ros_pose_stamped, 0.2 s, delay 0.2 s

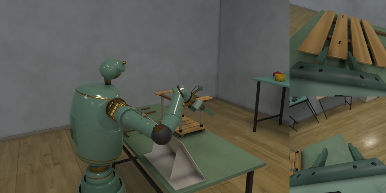R 552 -409 365, 78 -17 -60, -21 -98 1, 66. L 430 555 22, -6 87 -49, 100 6 -2, 58. Base. Camera -276 -1424 828, 39 88 -28, 91 -41 -4
right_pose: {position: {x: 0.5517, y: -0.4090, z: 0.3651}, orientation: {x: 0.889, y: -0.091, z: 0.446, w: 0.050}}
right_gripper: {position: 0.0658}
left_pose: {position: {x: 0.4300, y: 0.5553, z: 0.0216}, orientation: {x: -0.594, y: -0.627, z: -0.340, w: 0.372}}
left_gripper: {position: 0.0577}
base: {forward: 0.0000, left: 0.0000, turn_left: 0.000}

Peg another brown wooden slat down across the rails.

left_pose: {position: {x: 0.4314, y: 0.5550, z: 0.0431}, orientation: {x: -0.572, y: -0.644, z: -0.371, w: 0.347}}
left_gripper: {position: 0.0473}
